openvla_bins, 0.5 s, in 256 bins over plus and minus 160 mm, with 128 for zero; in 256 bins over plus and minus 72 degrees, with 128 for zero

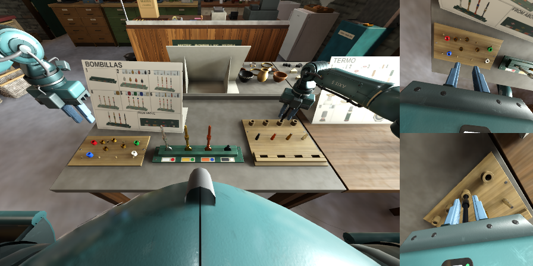R 399 -81 625, 0 64 76, 86 38 -32, 28. L -377 -47 433, -1 64 77, 100 0 0, 30. Base. Head 0 50. Camera 491, 0 -64 -77

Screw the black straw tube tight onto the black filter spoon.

128 125 124 128 128 128 18 128 128 128 128 128 128 69 128 128 128 128 128
